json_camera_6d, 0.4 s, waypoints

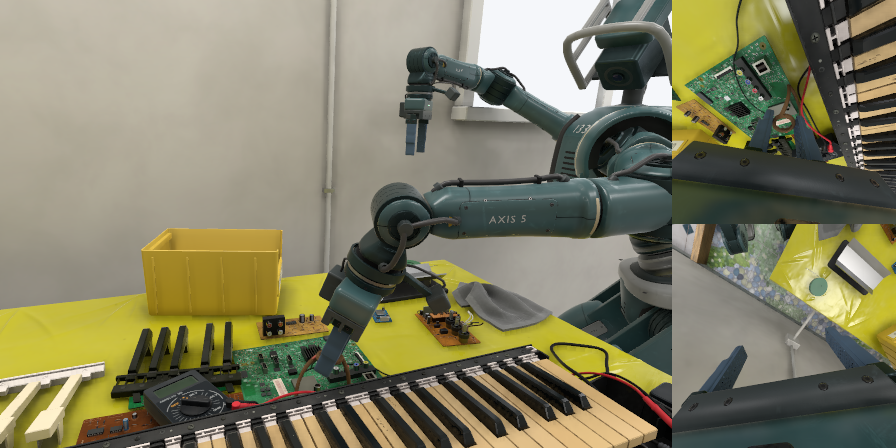R 201 -189 1074, -3 97 24, -39 21 -90, 110. L -7 169 543, -37 86 34, -32 23 -92, 29. Camera 1105, 3 -97 -24
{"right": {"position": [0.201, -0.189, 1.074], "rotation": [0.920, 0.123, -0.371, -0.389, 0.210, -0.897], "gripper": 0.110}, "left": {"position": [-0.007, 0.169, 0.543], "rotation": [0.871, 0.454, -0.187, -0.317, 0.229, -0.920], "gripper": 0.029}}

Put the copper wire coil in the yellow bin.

{"right": {"position": [0.201, -0.189, 1.074], "rotation": [0.920, 0.123, -0.371, -0.389, 0.209, -0.897], "gripper": 0.110}, "left": {"position": [-0.020, 0.095, 0.561], "rotation": [0.872, 0.468, -0.145, -0.279, 0.232, -0.932], "gripper": 0.001}}
